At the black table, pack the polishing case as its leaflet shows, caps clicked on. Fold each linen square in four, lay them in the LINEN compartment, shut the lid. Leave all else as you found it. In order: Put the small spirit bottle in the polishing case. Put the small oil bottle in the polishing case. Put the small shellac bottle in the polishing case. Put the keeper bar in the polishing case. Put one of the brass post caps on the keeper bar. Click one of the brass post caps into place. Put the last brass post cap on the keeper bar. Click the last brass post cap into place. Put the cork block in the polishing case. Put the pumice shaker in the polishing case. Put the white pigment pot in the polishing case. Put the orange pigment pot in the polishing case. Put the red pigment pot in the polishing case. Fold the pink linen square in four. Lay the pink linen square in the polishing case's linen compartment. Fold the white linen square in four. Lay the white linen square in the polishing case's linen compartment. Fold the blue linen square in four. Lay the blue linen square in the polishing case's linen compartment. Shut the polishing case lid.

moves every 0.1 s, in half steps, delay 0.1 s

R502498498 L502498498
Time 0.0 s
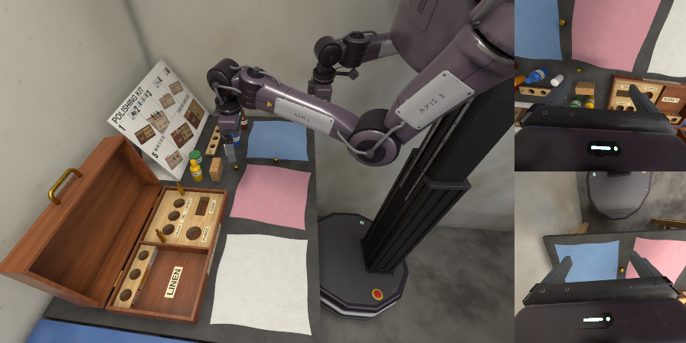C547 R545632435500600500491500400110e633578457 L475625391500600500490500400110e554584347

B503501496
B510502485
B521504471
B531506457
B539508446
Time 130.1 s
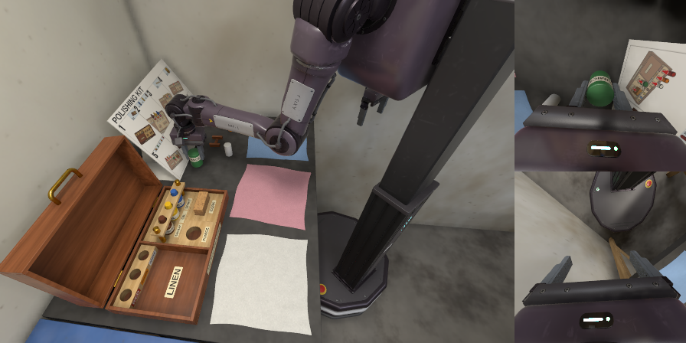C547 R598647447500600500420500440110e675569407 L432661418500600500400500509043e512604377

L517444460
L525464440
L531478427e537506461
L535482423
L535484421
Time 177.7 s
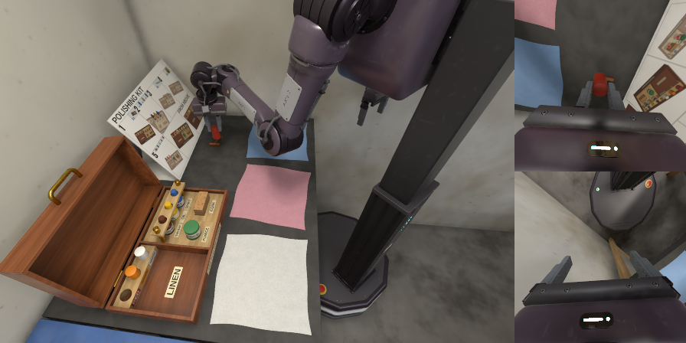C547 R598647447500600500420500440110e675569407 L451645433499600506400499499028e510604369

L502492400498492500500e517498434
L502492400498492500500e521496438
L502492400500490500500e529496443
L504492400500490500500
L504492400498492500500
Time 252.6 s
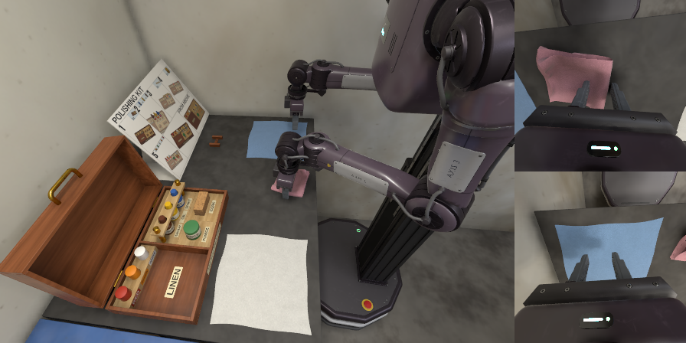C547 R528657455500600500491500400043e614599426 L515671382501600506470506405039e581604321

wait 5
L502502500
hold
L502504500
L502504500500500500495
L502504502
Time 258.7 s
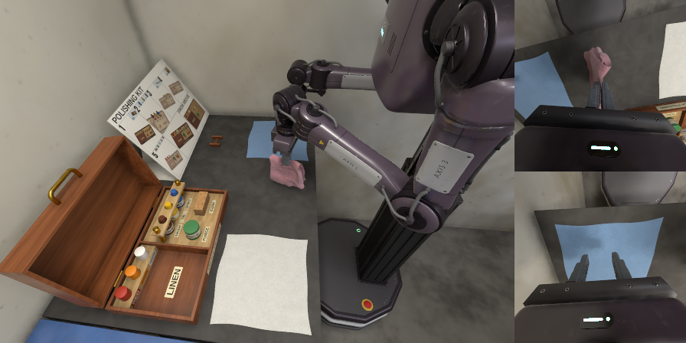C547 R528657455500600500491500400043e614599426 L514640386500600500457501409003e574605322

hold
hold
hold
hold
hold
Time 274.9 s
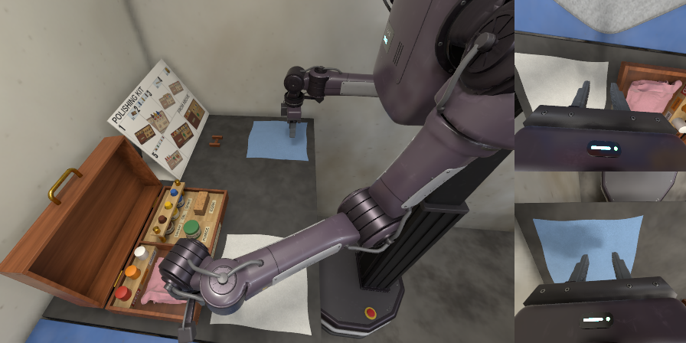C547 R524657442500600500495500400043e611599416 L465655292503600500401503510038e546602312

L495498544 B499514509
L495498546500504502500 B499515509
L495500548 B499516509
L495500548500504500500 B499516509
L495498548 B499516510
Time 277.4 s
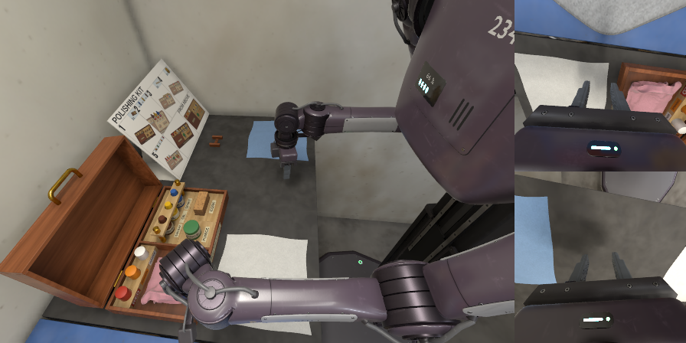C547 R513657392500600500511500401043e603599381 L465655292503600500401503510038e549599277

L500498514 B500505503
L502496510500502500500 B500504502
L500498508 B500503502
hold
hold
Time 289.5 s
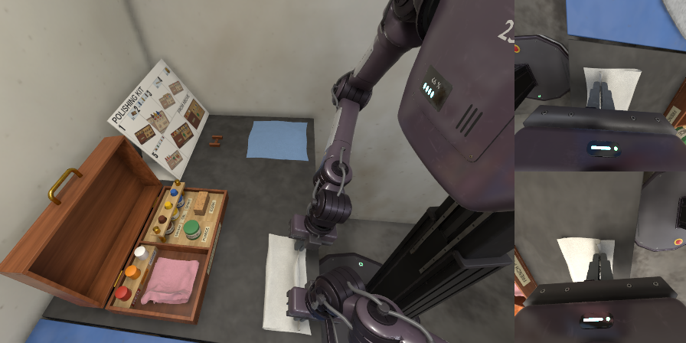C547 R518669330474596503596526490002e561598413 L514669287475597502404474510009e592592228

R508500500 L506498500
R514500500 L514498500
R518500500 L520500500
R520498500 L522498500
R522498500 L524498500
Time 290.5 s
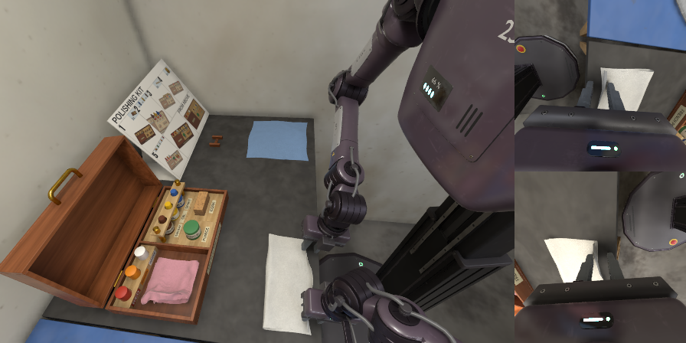C547 R527669330474596503596526490026e559596415 L522669286475597502404474510026e594587223

R516488500 L514488500
R510478500 L510478502
R504470500 L506468502
R502466504500500498504 L502466500500498500500
R496476516502500496500 L498478500500494500500
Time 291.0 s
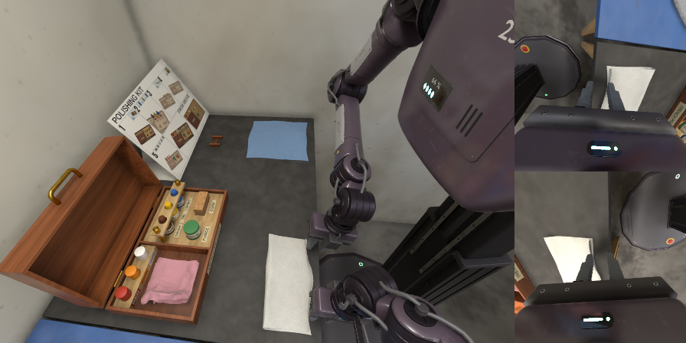C547 R530665329474596502596526490026e558596415 L525665286474597503404474510026e596585220

R487490528504500496511 L494492502502486498500
R475494544506502494500 L490498500504476496500
R467494559508502492508 L490498498504470494503
R467494567508502490500 L488498498504468494500
R467492567508502490507 L488498498504468496504
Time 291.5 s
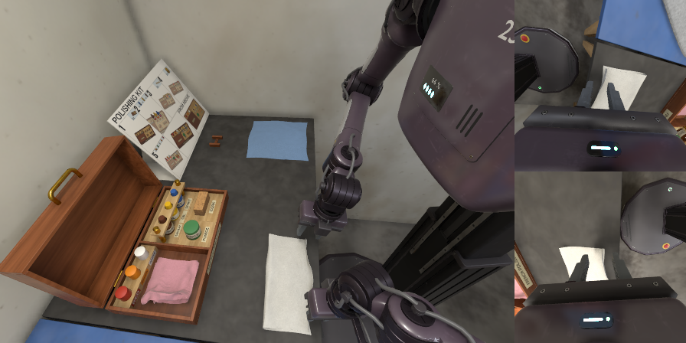C547 R525661338479598507597521490045e572597417 L523662285477597501403477493026e601589228

R465492565510504492500 L488498498504468496500
R463492565510504492507 L488500496504468494500
R465492567510502492500 L488500498504468494500
R471494567508502492507 L486498500504468496503
R477494568506502494500 L486496498504468496500
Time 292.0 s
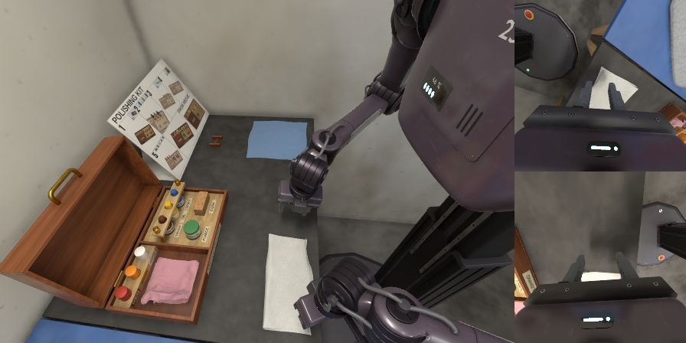C547 R514659358490598516599512489064e588599408 L519662285483599499410484460033e605596243

R485496570504502494506 L488496498504468494500
R491498570 L488498500504468494500
R495500570500500498506 L488498498504468496500
R497502572 L488498498504468496500
R497502572502500498507 L488496498504468496503
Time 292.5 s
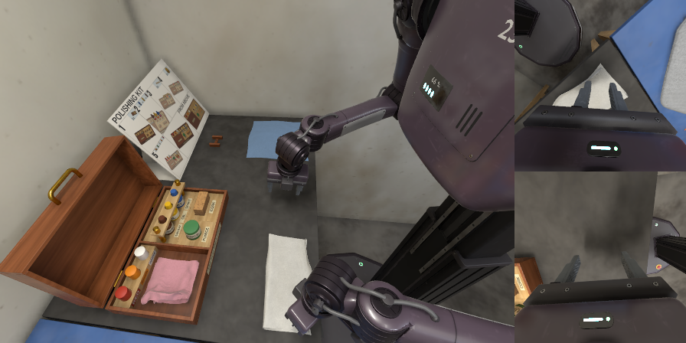C547 R511659376495598517599507488078e596599403 L515662285488599498424490436033e605599253

R497502572502500498500 L486496498504468496500
R497502572500500498506 L486498498504468494505
R499500572500500498500 L488498498504468494500
R497500572500500498506 L488498498504468496500
R497500572502500496500 L488498498504468496500
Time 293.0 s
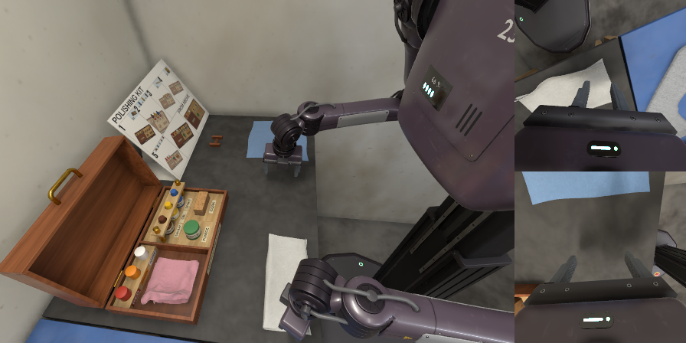C547 R510660396497599517599505489091e600599395 L511661284494600499446496416038e602601261

R499500572502500496507 L488498498504468494500
R499500572 L486498498506468494500
R497502570500500498504 L488498498504468496503
R497500564 L490498500504470496500
R499500556500500498500 L490498498504474496500
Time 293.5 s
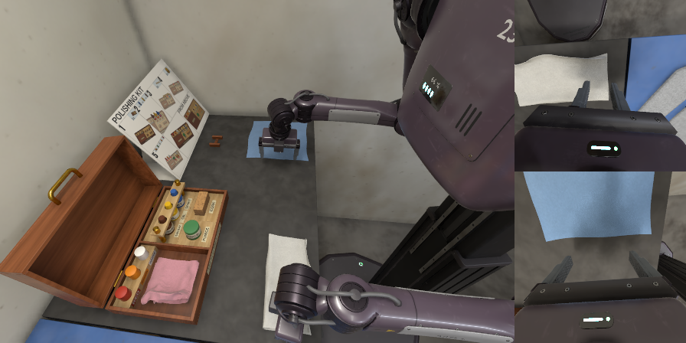C547 R509661418500599517599502489108e594602387 L507661284499600502478502403038e597603269

R501500542 L494498498502482498500
R501498528 L496498498502488498500
R502498514
L502498500500498500500
hold
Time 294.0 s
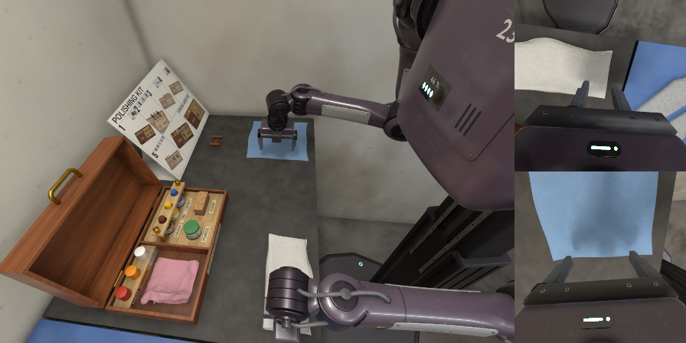C547 R509661426501599516599501489108e591603387 L505661284501600505491505401041e595604271

hold
hold
hold
L500500498
L500500496
hold
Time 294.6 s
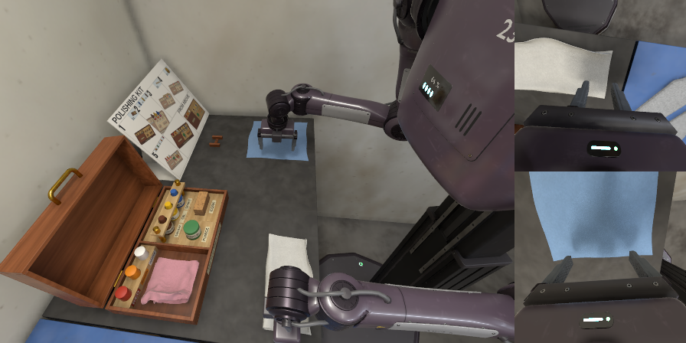C547 R509661426501599517599501489108e591603387 L505661284501600504491504401041e595604271

hold
hold
L504506500
L504514500
L504522500
L504528500
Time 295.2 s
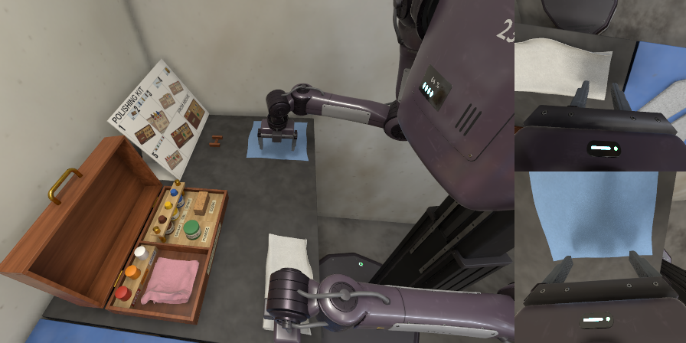C547 R509661426501599517599501489108e591603387 L506664284501600504491504401041e595604271

L504532500
L504530500
L502522500
L502512500
L502506498
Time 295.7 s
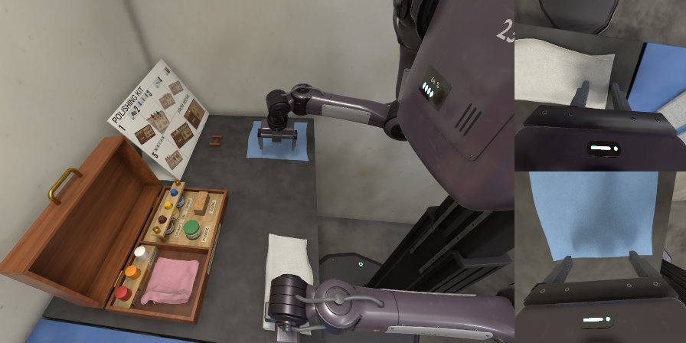C547 R509661426501599517599501489108e591603387 L506671284501600504491504401041e595604270

hold
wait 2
L502500500
L502502500
hold
L502502500
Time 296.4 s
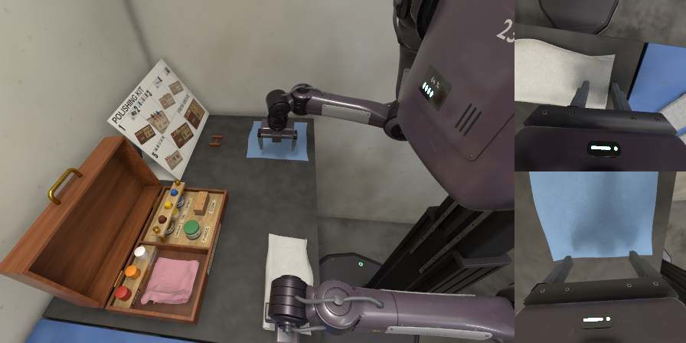C547 R509661426501599517599501489108e591603387 L506671284501600504491504401041e595604270

hold
L502502498
L502504498
hold
L502504500500500500495
L502504502
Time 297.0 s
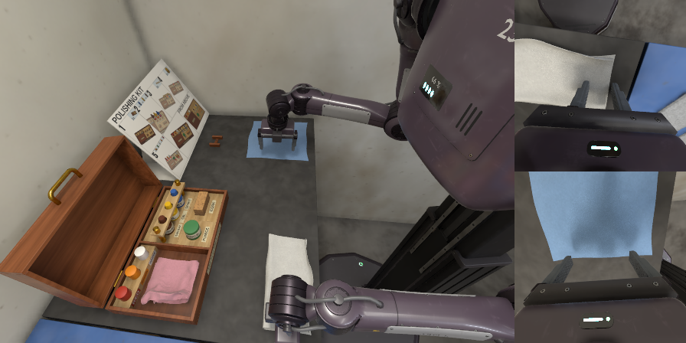C547 R509661426501599517599501489108e591603387 L506671284501600504491504401041e594604270

L502504504502500500492
L502504506
L502504508502502500492
L504502510
L504502510502500500492
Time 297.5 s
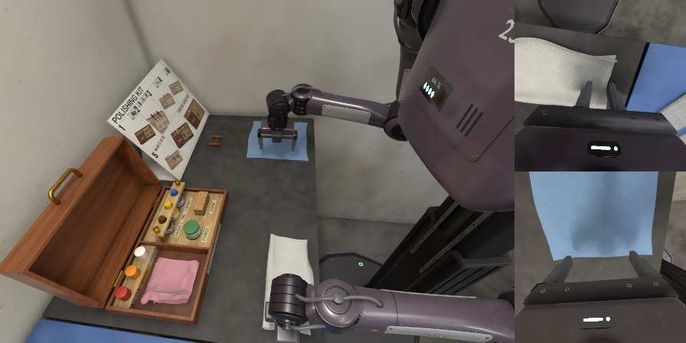C547 R509661426501599517599501489108e591603387 L506672285500600504490504401028e594604269

hold
R502498498 L502504504500500500495
L502504504
L504504504500500500495
L504506504
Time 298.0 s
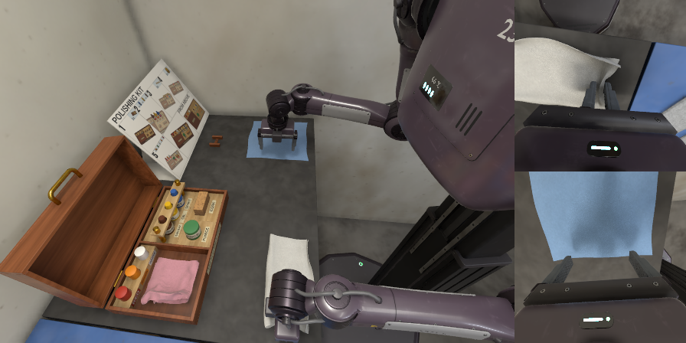C547 R509661426501599517599501489108e591603387 L506671287500600504490504401011e594604269

L504506504500500500497
L504504506
L504504506500500500497
L504504506
L504504506
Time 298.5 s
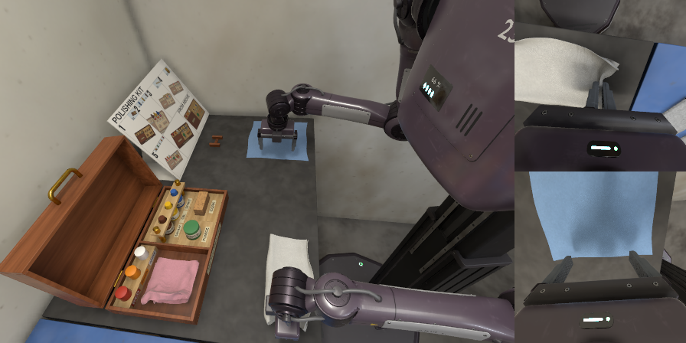C547 R509661426501599517599501489108e591603387 L506671288500600504491504401006e594604269

hold
L504504504502500500497
hold
hold
hold
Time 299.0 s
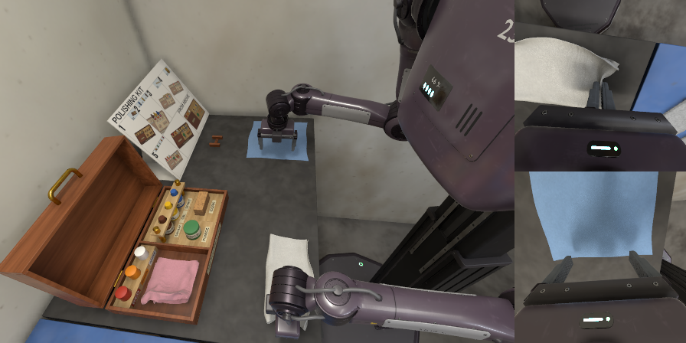C547 R509661426501599517599501489108e591603387 L506671288500600504491504401004e594604269

L502498500
L502498502
hold
hold
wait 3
L502490502498500502500
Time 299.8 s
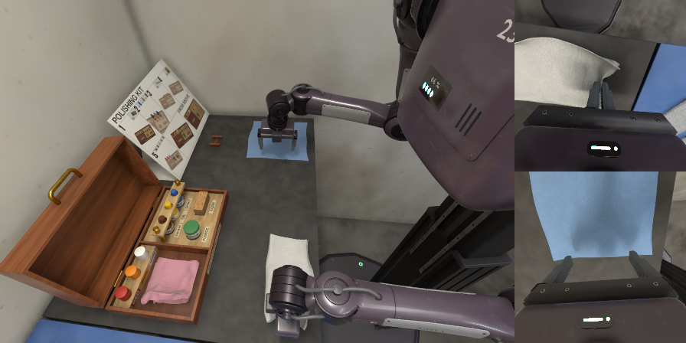C547 R509661426501599517599501489108e591603387 L506671289500600504491504401004e594604269

L504478504496500504500
L504468510492500506500
L504462516492500506500
L504460520492500506500
L505464528494500506500
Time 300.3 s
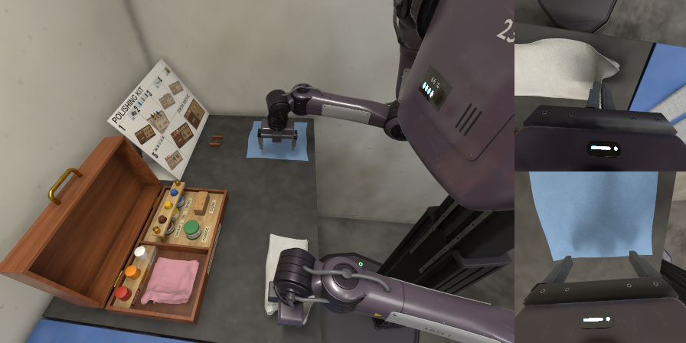C547 R509661426501599517599501489108e591603387 L507664292495600499491498400004e594603262

L505468532494500506500
L505472536494500506500
L507476540494500504500
L507480542494500504500
L507484542494502502500
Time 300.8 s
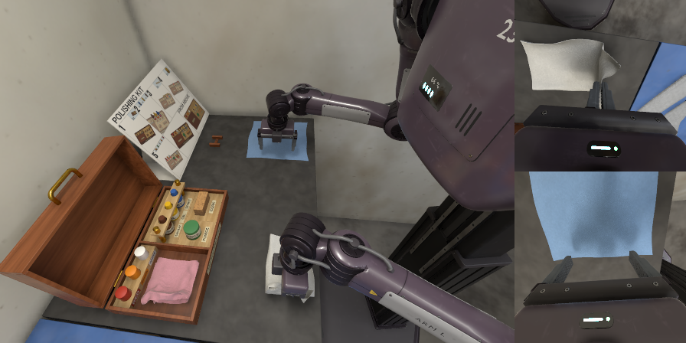C547 R509661426501599517599501489108e591603387 L508656303490599492491491401004e585603251

L507488542494500500500
L507492546494500500500
L509498546492500502500
L509502544492500500500
L507504542492502498500
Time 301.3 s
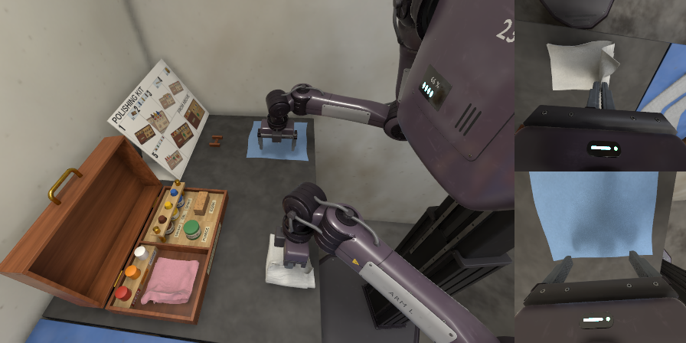C547 R509661426501599517599501489108e591603387 L510654315489598485491484402004e572603253

L507508544492502498500
L507514544494500498500
L507520538494500496500
L507524534494500496500
L505528532494500494500
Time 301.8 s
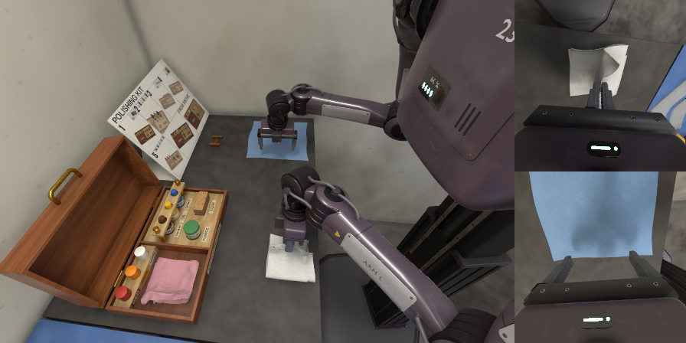C547 R509661426501599517599501489108e591603387 L511659327492597478490477403004e564604262

L505532528496500494500
L504532520498500494500
L504530512498500494500
L504524506498502496500
L502518504
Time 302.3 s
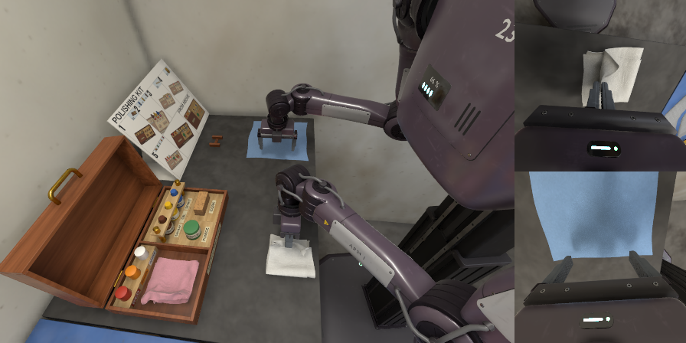C547 R509661426501599517599501489108e591603387 L512667332497597474488474404004e562604270

L502508502500500498500
hold
hold
L502500498500500500522
hold
L502500498
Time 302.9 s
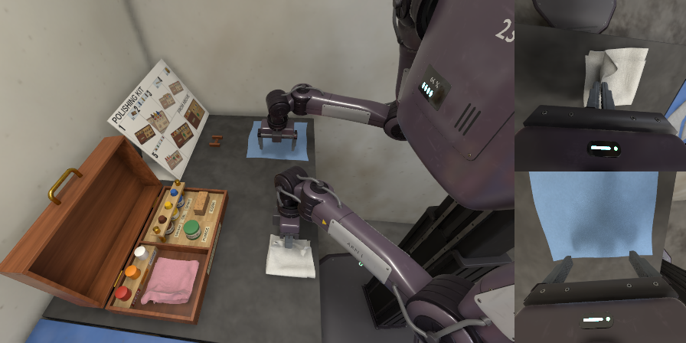C547 R509661426501599517599501489108e591603387 L512669332498597474488474404004e562604272

L502500500
L502500510506500502500
L502500520510500502500
L504500526512500500500
L505500528512500498500
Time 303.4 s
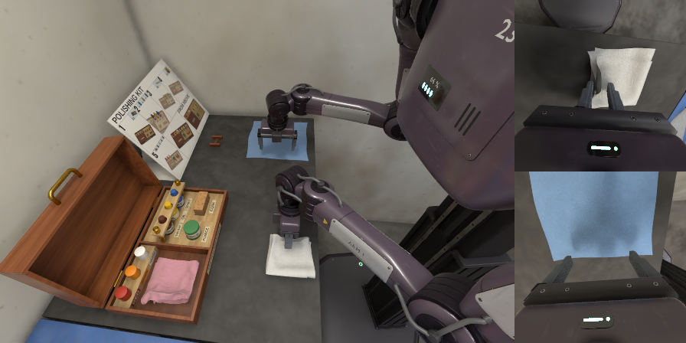C547 R509661426501599517599501489108e591603387 L512669335498598479488478403026e563604273

L504500526512500500500
L504500526512500500500
L504500526512500500500
L504498524510500500500
L502488514508500500500
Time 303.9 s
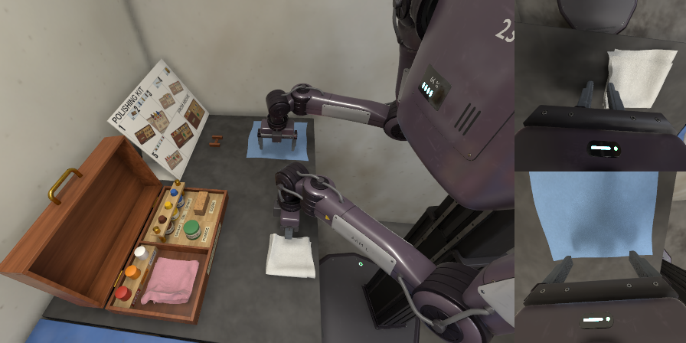C547 R509661426501599517599501489108e591603387 L513669344499600490487490401026e567604277

L502474504506500500500
L502464496508500500500
L502460488508500500504
L499472472508500500500
L499488456506500500507
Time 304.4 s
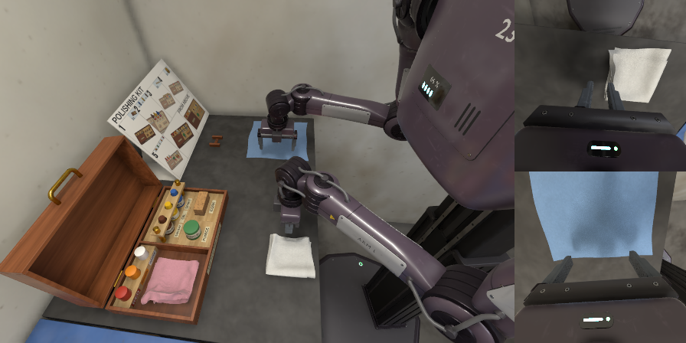C547 R509661426501599517599501489108e591603387 L513662343499600497487497401026e570605275

L497498448504500500500
L497500444504498500500
L497500444504498500500
L497502444504500500505
L497502444504500500500
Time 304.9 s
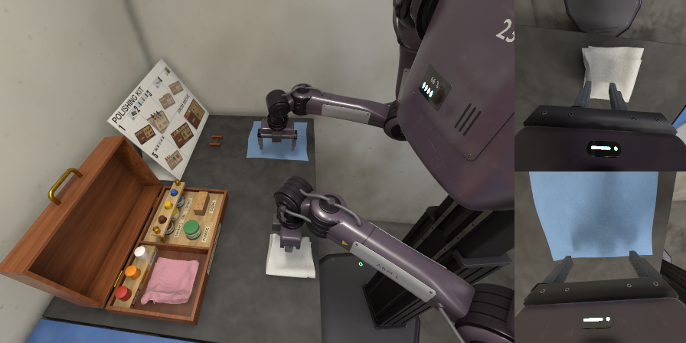C547 R509661426501599517599501489108e591603387 L511661327500600502488502401038e581605268

L497500446506498500503
L499500450
L499502456502500500500
L499500466502500500500
L500500478
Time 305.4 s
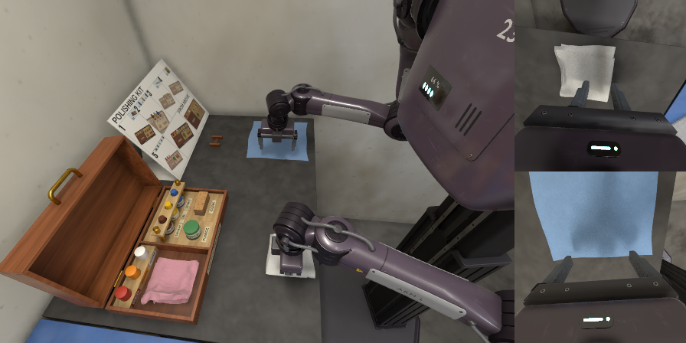C547 R509661426501599517599501489108e591603387 L510662315500600505489505401041e588605267

L500500488
hold
hold
hold
L502504502
L502512504502500500500
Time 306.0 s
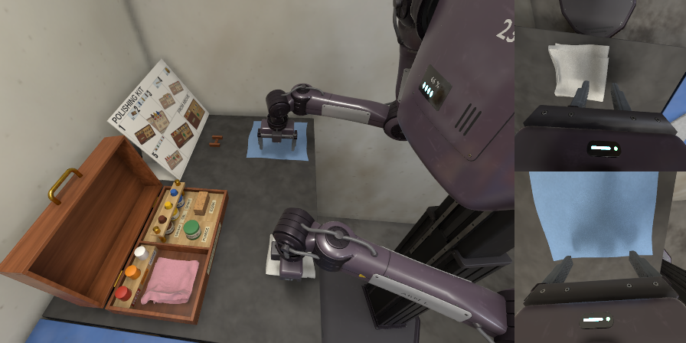C547 R509661426501599517599501489108e591603387 L510662314500600505489505401041e590605267

L502518504
L504524504
L504526502
L502526500
L502520500500500500500
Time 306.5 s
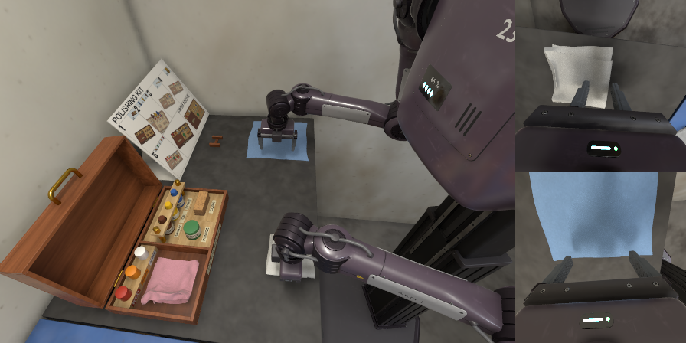C547 R509661426501599517599501489108e591603387 L510668315500600506489506401041e589605268

L502512498
hold
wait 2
L502500500
L502502500
hold
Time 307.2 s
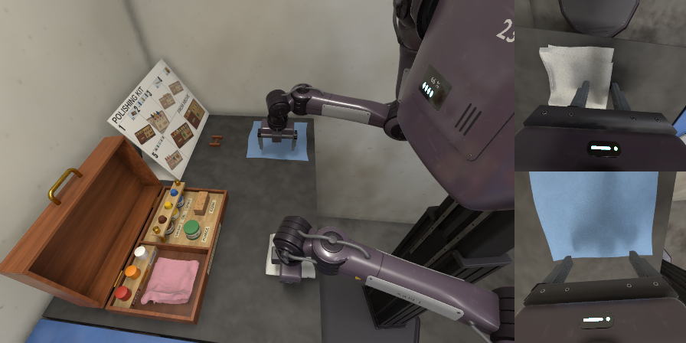C547 R509661426501599517599501489108e591603387 L510671315500600506489506401041e589605268

L502502498
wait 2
L502502498
hold
L502504500500500500496
L502504502
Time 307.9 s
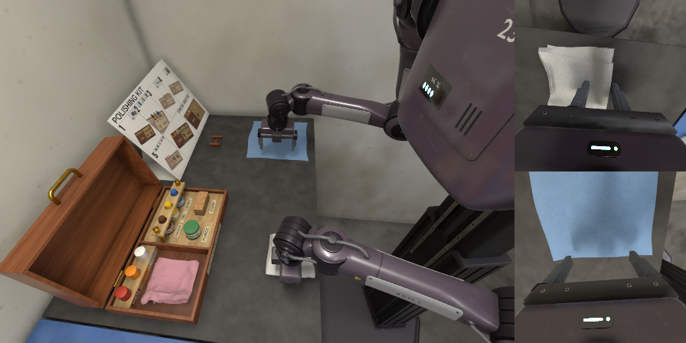C547 R509661426501599517599501489108e591603387 L510671315500600506489506401041e589605268

L502502504500500500492
L502502506
L502502506
L504502506502500500492
L504502508
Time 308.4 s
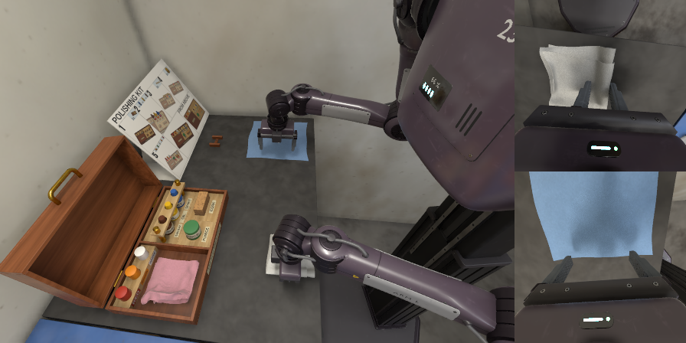C547 R509661426501599517599501489108e591603387 L510671316500600506489506401028e588605268

L504502504500500500494
L504502506
L502504504500500500494
L502504504
L504504504500500500495
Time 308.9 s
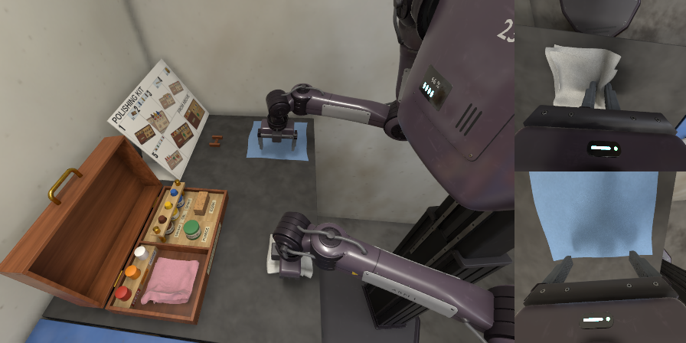C547 R509661426501599517599501489108e591603387 L510671318500600506489506401015e587605269

L504504504500500500494
L502504504500500500495
L502504504
L504504504500500500497
L504504504
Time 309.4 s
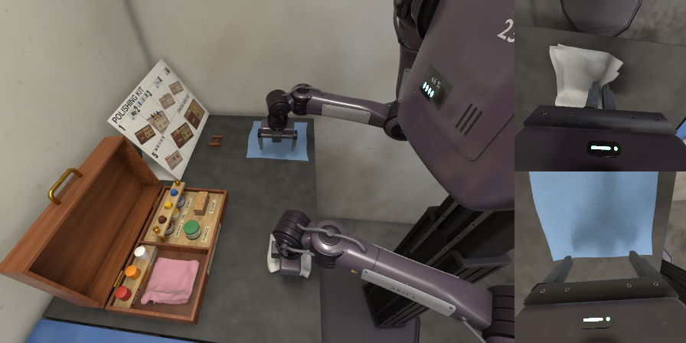C547 R509661426501599517599501489108e591603387 L511671319500600506489506401003e587605269

L502502502
hold
L504504500502500500497
hold
hold
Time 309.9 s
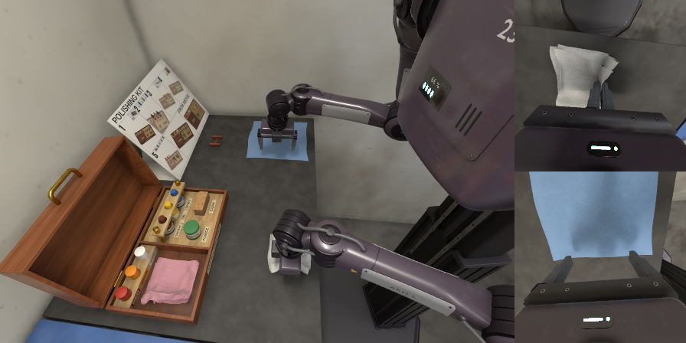C547 R509661426501599517599501489108e591603387 L511671319500600506489506401003e587605269

hold
L502498500
hold
hold
hold
L504498500
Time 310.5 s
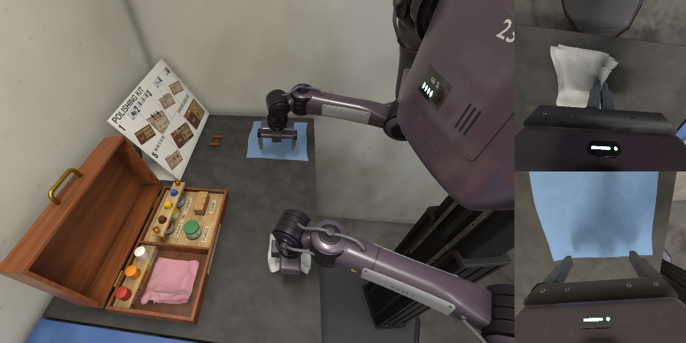C547 R509661426501599517599501489108e591603387 L511671319501600506489506401003e587605269

hold
hold
hold
L502486500498500504500
L502470502496500506500
